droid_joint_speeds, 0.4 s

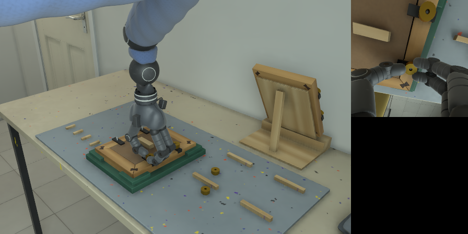R joints 105 41 -125 114 -63 0 -120, 678 -239 61, 0 0 -100, 18 -98 0, 12, tips 0 -19 157, 15 16 159, -15 16 159. Torso joints 720. Base. Camera 154 -921 614, 61 66 -44, 73 -68 -1

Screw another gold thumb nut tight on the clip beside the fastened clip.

[-0.11, 0.05, 0.16, -0.02, -0.11, -0.05, 1.74, 1.00, 0.000, 0.003, 0.000, 0.000, -0.003, 0.000, 0.000, -0.003, 0.000, 0.007, 0.000, 0.000, 0.000]
